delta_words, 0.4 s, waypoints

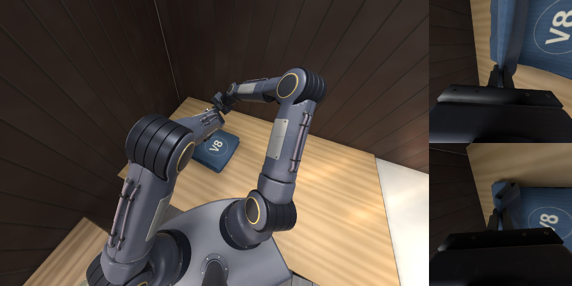R -7 575 636, -49 80 36, 70 60 -39, 8. L -107 575 455, -47 82 34, 71 57 -40, 8. Base. Head -20 55. Camera 790, 0 82 57, 100 0 0

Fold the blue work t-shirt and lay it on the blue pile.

R right 13 down 8 near 7 L right 13 down 8 near 7 close 1 B500500500
